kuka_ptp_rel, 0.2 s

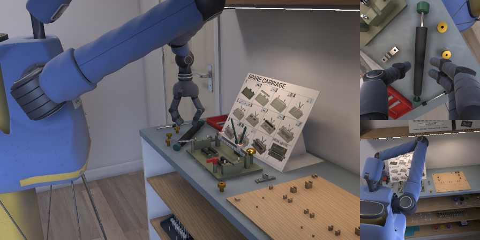R joints 117 8 -106 115 -67 19 46, 577 135 84, 0 1 -100, -87 49 1, 40, tips 0 -32 177, 15 30 178, -15 30 178. Torso joints 589. Base. Camera 322 -1454 597, 13 94 -30, 99 -15 -5

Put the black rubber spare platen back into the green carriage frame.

PTP_REL {A1 -1.40, A2 -1.53, A3 -0.74, A4 -1.97, A5 0.30, A6 -1.05, A7 -0.58}
